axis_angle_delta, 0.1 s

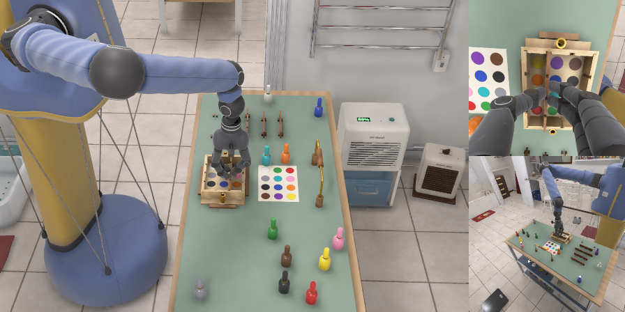R 664 -168 69, -3 1 -100, -96 -28 2, 0, tips 0 -12 176, 15 10 178, -15 10 178. Base. Camera 1113 -1448 1309, -24 71 -66, 95 32 0

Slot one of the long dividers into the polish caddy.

position: 0.0 0.0 -0.5; thumb: 0.0 1.4 -0.7; index: 0.0 -1.2 -0.5; middle: 0.0 -1.2 -0.5
base: 0.0 0.0 0.0
